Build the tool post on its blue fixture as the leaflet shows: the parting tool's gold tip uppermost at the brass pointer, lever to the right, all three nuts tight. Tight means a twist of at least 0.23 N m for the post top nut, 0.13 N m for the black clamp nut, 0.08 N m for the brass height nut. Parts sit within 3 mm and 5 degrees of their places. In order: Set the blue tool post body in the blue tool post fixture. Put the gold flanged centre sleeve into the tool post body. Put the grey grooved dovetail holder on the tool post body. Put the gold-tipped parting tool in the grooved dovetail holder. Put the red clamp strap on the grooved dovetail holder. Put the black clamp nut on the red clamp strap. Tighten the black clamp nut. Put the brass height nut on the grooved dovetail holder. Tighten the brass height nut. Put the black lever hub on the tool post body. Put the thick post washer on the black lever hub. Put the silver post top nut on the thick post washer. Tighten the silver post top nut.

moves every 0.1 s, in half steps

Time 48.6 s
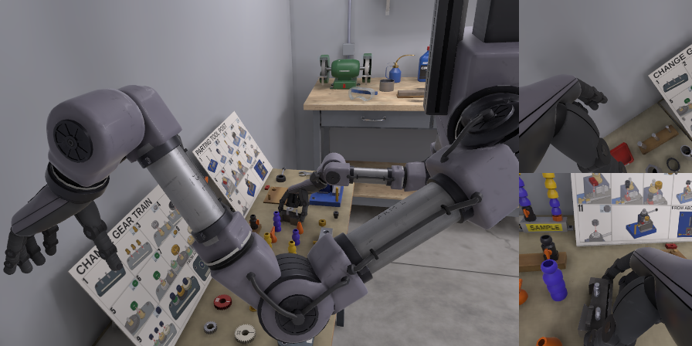C527 R511686528470587460426505567046t514505624i524590626m505543571r489540563l473538557e620639500 L430582353500600500596500473096t515512623i526395624m505394625r484394622l460398603e502597345

Rm500500497r500500497l500500498
Rm500500497r500500497l500500498
Rm500500497l500500498
Rt503530496m500500497r500500497l500500498
R501498502
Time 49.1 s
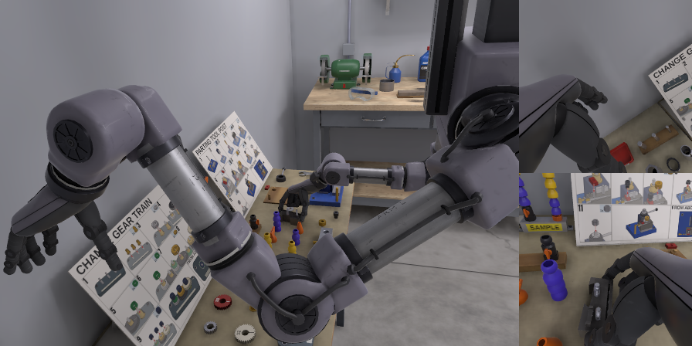C527 R511686528470587460426505567046t514506624i524590626m505543567r489540560l473538554e620639500 L430582353500600500596500473096t515512623i526395624m505394625r484394622l460398603e502597345

R501488502m500500497r500501497l500501498
R503472501
R505452504500506500500t506530496m500501498l500501498
R512440512500514500500m500501498r500501499
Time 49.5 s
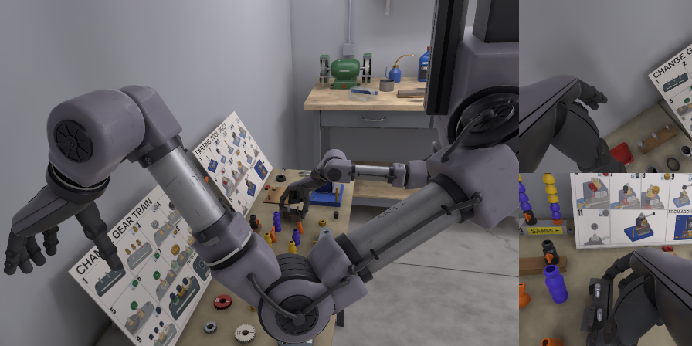C527 R512681529470587461427506568046t511506624i524590626m505544564r488541557l473539552e622638501 L430582353500600500596500473096t515512623i526395624m505394625r484394622l460398603e502597345

R525428522500526500500
R540424532500536500500m500501499r500502499l500501499
R554424539501546502500
R562436544500550500500
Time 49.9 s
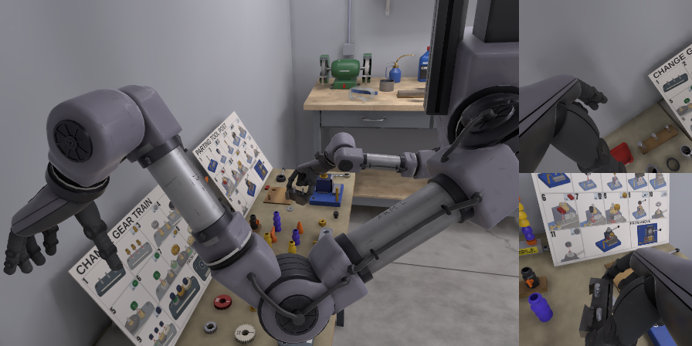C527 R518668534463587468442505581047t513506624i524590626m505545563r488543556l472539551e631633507 L430582353500600500596500473096t515512623i526395624m505394625r484394622l460398603e502597345

R567446548500552500500
R567454553500552500500
R567464553500552500500t507530496
R567472553500552500500
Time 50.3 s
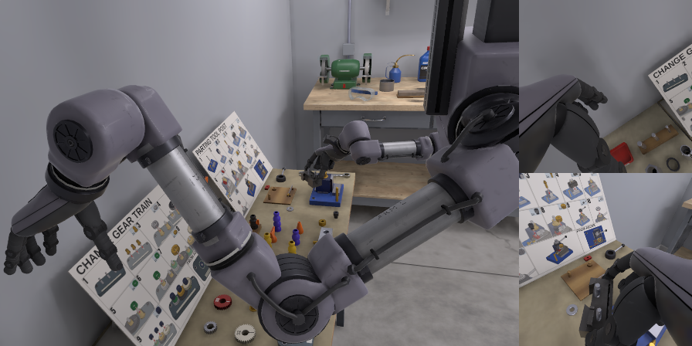C527 R534657546453587486480505598047t513506624i524590626m505545563r488543556l472540551e643621519 L430582353500600500596500473096t515512623i526395624m505394625r484394622l460398603e502597345

R569482552500552500500
R569490552502552499500
R566502551502554499500
R561514547500552500500
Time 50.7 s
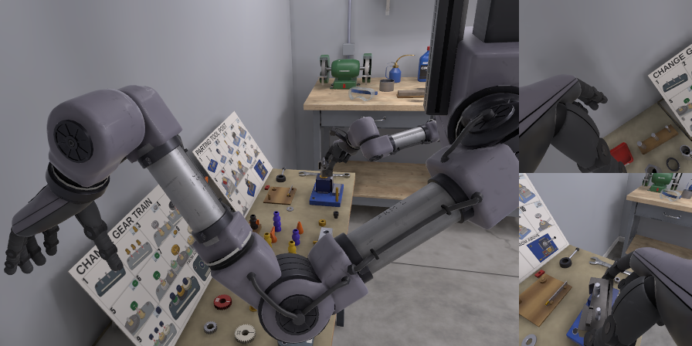C527 R547655556450587504518505598047t515506624i524590626m505545563r488543556l472540551e649607529 L430582353500600500596500473096t515512623i526395624m505394625r484394622l460398603e502597345

R551530541500546500500
R540540532502538499500
R523544514502526499500
R511536507501514497500
